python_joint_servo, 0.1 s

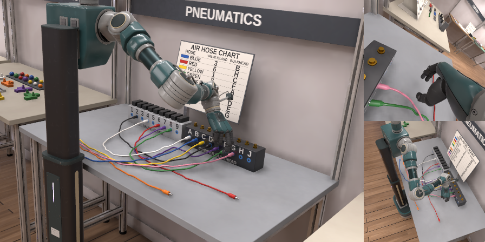R joints -39 58 17 115 29 -101 129, 244 -500 111, 2 4 -100, -43 -90 -4, 40, tips 15 19 125, 24 74 126, 6 74 125, -10 40 66, -22 39 60. Torso joints 893. Base. Camera -1106 -1118 714, 81 48 -32, 53 -85 6
arm.servo_j([-0.684, 1.012, 0.296, 2.011, 0.505, -1.754, 2.246])
arm.gripper.move(0.040)
arm.move_thumb(0.015, 0.019, 0.125)
arm.move_index(0.024, 0.074, 0.126)
arm.move_middle(0.006, 0.074, 0.125)
arm.move_ring(-0.010, 0.040, 0.066)
arm.move_little(-0.022, 0.039, 0.060)
torso.move(0.893)
base.move(0.000, 0.000, 0.000)

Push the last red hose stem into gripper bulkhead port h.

arm.servo_j([-0.719, 0.947, 0.396, 1.950, 0.535, -1.813, 2.311])
arm.move_thumb(0.015, 0.020, 0.125)
arm.move_index(0.024, 0.074, 0.125)
arm.move_middle(0.006, 0.075, 0.125)
